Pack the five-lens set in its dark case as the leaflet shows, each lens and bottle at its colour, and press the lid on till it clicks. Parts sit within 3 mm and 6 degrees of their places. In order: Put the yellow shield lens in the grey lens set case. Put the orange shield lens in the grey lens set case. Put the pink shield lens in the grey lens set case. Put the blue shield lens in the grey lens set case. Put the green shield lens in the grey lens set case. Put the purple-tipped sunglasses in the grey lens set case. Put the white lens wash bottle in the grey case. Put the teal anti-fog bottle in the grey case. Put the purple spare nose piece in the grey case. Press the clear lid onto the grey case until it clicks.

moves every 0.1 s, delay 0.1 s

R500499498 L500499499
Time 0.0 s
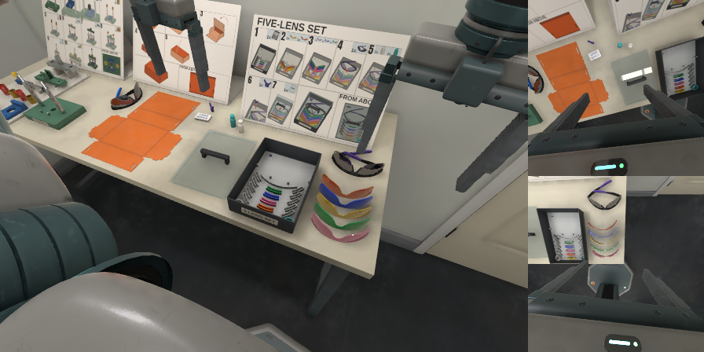C550 R554570313500600500585500447128e628516273 L453579389500600500585500447128e382527344

B496504500
B487512500
B476521500
L496498497 B471526500
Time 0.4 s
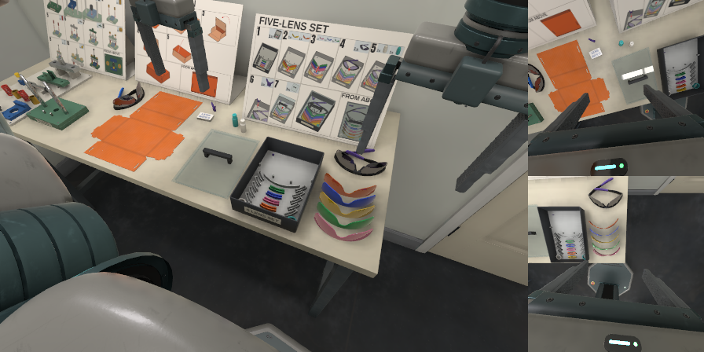C550 R554570312499600499585500447128e627516273 L452579389499600500585500447128e382527343

R496498498 B475523500
B485513500
hold
hold
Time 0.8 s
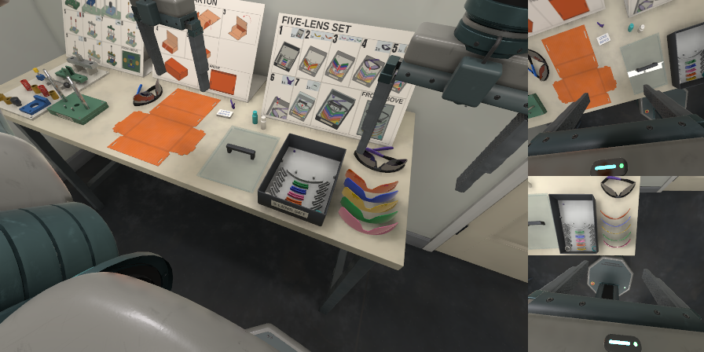C550 R555569313501600500585499447128e631516273 L454579389501600500585499447128e385527345

hold
hold
hold
hold
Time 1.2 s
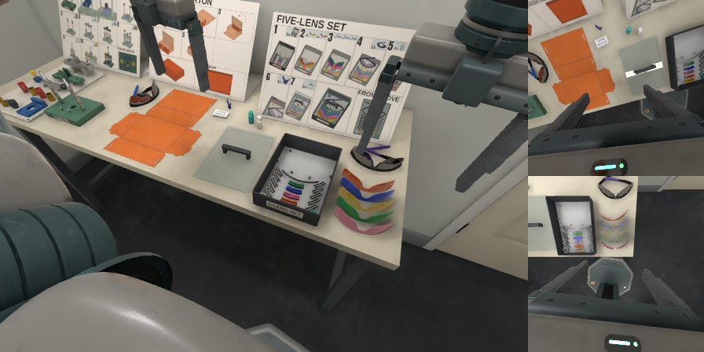C550 R554570313500600500585500447128e627516273 L453579389500600500585500447128e382527344

hold
hold
hold
hold
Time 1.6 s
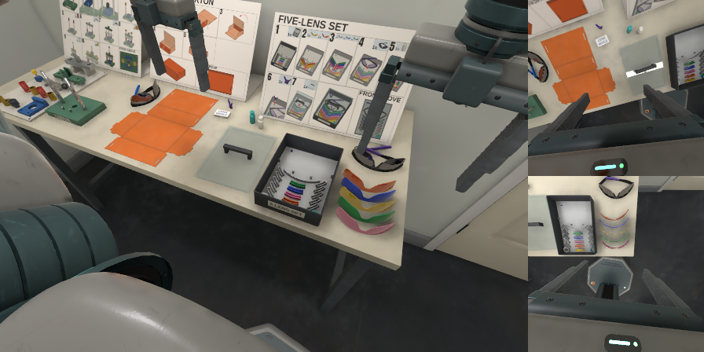C550 R554570313500600500585500447128e628516273 L453579389500600500585500447128e382527344

L499499498
hold
R502502500500501500487
R505509503500505500500
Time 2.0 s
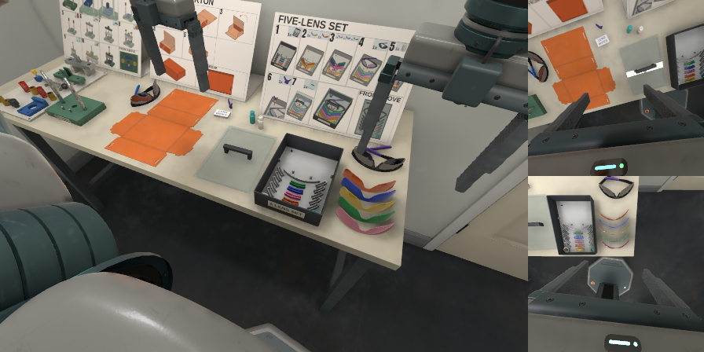C550 R554570313500600500585500447128e628516273 L453579389500600500585500447128e382527344

R509519507500510500467
R514530512500515500500
R517537515500519500478
R519541517501521500500
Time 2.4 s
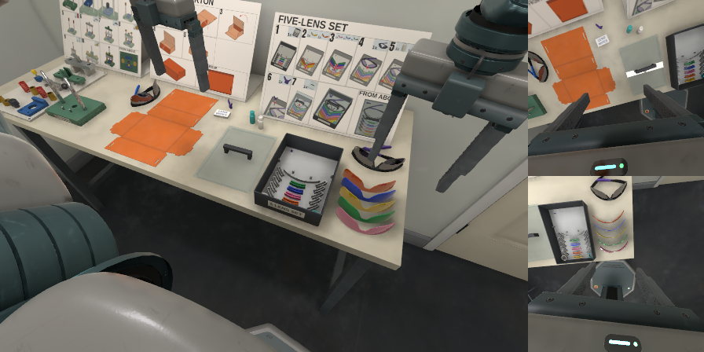C550 R557577316500600499578499437079e629519273 L453579389500600500585500447128e382527344

R519542518501522500478
R520543518501522500500
R519543518501522500478e507524500
R520543518501522500500e506523500
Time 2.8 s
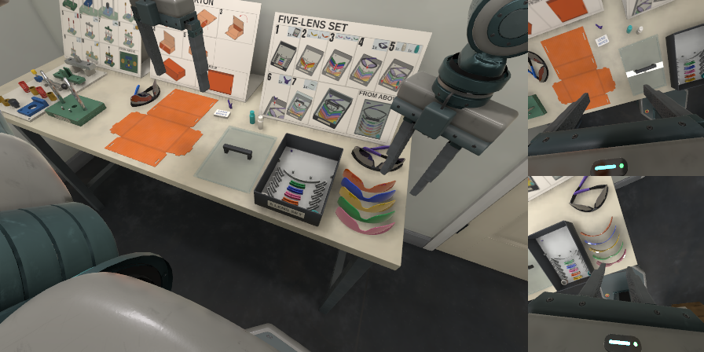C550 R564592322500600499559500419035e632528273 L453579389500600500585500447128e382527344

R519542518501521500484
R518543516501521500500
R514541513501520500500
R509535508501517500500
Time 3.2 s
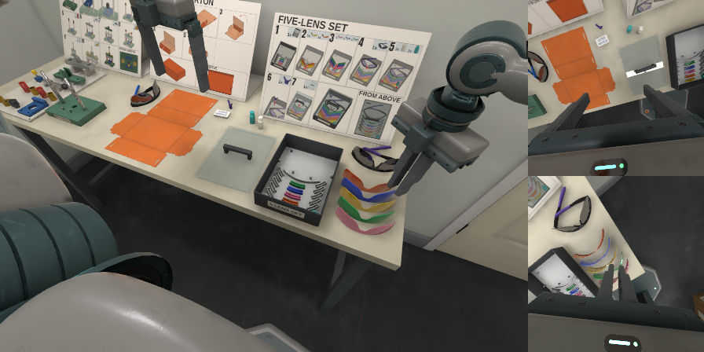C550 R570607328500600500537500407011e634536273 L453579389500600500585500447128e382527344

R505525503500512500500
R502513501
R501505500500503499503
R500501499
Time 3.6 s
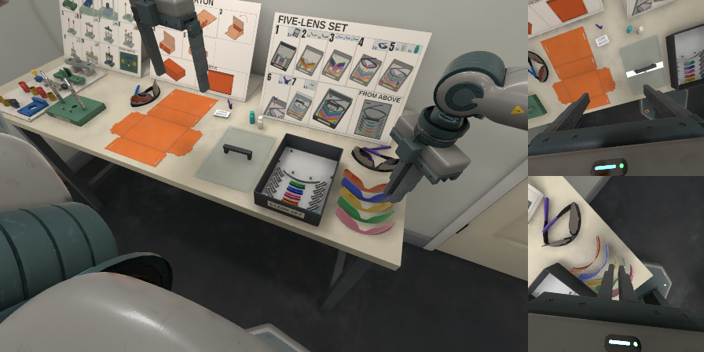C550 R572615330500600499524500403012e635543273 L453579389500600500585500447128e382527344

R500500499501500500495
hold
hold
R500499498500500500500
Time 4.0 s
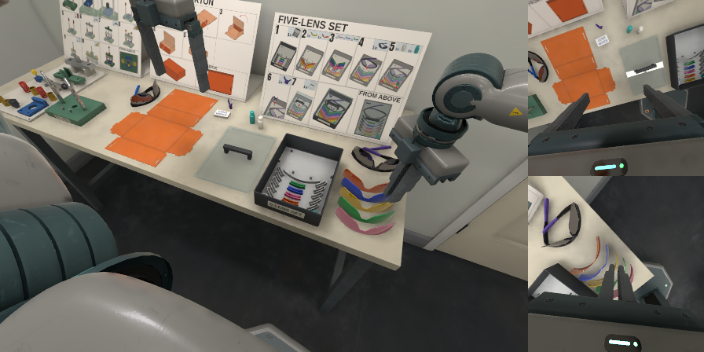C550 R572616330500600500524500403008e635543273 L453579389500600500585500447128e382527344

hold
hold
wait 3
R501498498
hold
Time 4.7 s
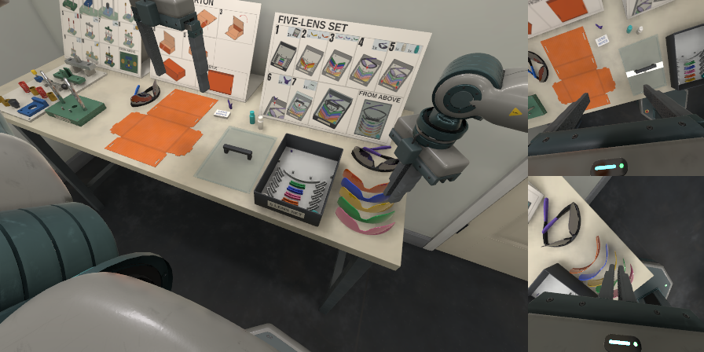C550 R572616330500600500523500403008e635543273 L453579389500600500585500447128e382527344

hold
hold
R500506499
R501514499
R501522499
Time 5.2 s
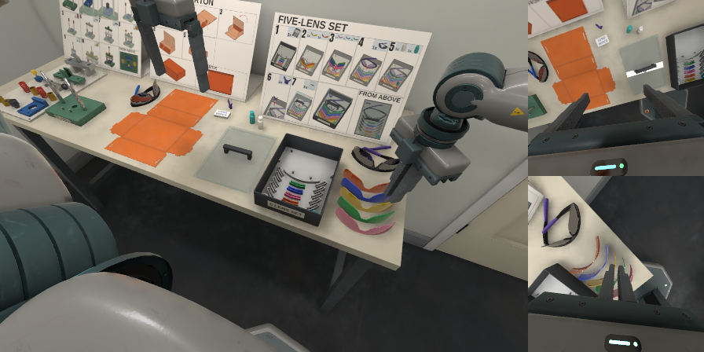C550 R572616330500600500523500403008e635543273 L453579389500600500585500447128e382527344

R501524500
R500523500
R500520499
R500513499
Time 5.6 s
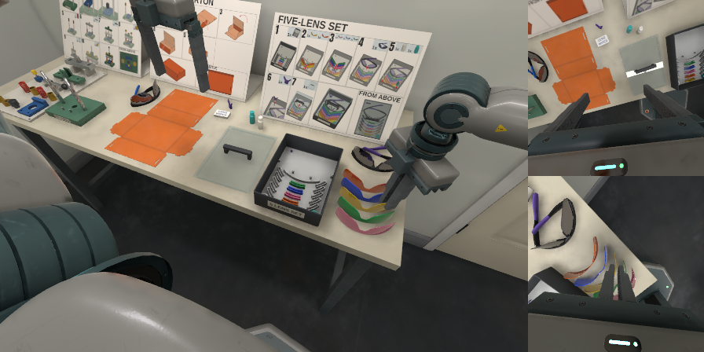C550 R572623330500600500523500403008e635548274 L453579389500600500585500447128e382527344

R500507498
hold
hold
hold
